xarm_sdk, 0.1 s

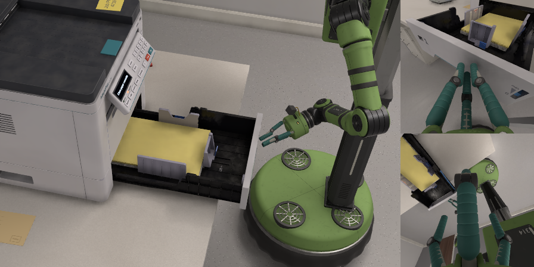R 408 55 1238, 0 0 -100, 0 -100 0, 102. L 247 336 825, 78 54 -31, 62 -62 48, 14. Camera 242 1684 2195, 11 -69 -71, -98 -20 4
right.set_servo_cartesian([408.4, 55.0, 1238.1, -180.0, -0.1, 0.0])
right.set_gripper_position(849)
left.set_servo_cartesian([246.7, 335.9, 824.5, 122.7, -55.5, 96.9])
left.set_gripper_position(115)

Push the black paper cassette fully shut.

right.set_servo_cartesian([409.7, 55.4, 1237.7, -180.0, 0.0, 0.0])
right.set_gripper_position(850)
left.set_servo_cartesian([306.2, 336.7, 824.5, 124.7, -54.9, 92.7])
left.set_gripper_position(118)
